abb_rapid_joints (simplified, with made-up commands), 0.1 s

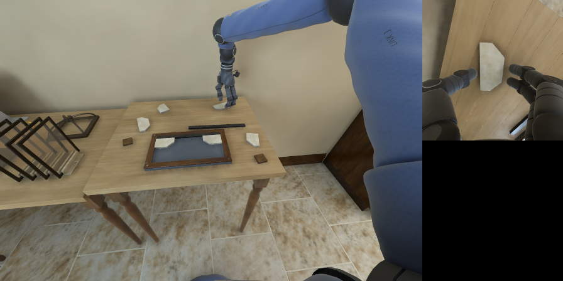R joints 117 19 -129 74 -68 33 -60, 940 -180 34, -1 0 -100, -93 -38 1, 63, tips 0 -44 171, 15 42 173, -15 42 172. Torso joints 484. Base. Head -6 43. Camera 139 -13 485, 73 -8 -68, -11 -99 0
MoveAbsJ [117.1,18.7,-129.4,73.7,-68.3,32.8,-59.8], v10, fine, tool0;
g_MoveTo 62.8;
Set_thumb [0.0,-43.5,171.5];
Set_index [15.2,41.8,172.6];
Set_middle [-15.2,41.7,172.5];
Set_torso [483.7];
Set_base [0.0,0.0,0.0];
Set_head [-6.4,42.6];

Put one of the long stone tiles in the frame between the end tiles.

MoveAbsJ [116.0,18.8,-129.4,73.6,-67.6,31.9,-59.6], v150, fine, tool0;
g_MoveTo 57.2;
Set_thumb [0.0,-39.5,164.5];
Set_index [15.2,37.8,165.6];
Set_middle [-15.2,37.7,165.5];
